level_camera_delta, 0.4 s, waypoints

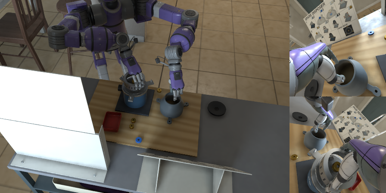R -43 968 942, 0 100 -1, 53 0 -85, 96, tips 16 -15 121, 22 107 122, 4 106 126, -12 104 121. L 154 1016 880, 0 100 -1, -22 1 98, 26, tips 15 -18 124, 15 -75 125, 6 -43 74, -10 -40 66. Base. Camera 1148, 0 76 65, 100 -1 0

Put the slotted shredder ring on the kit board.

R444467501500509500495t499516503i499488503m500488501r500496501 L466475510495517482501t500500500i500500500m500500500r500499500 B500500500
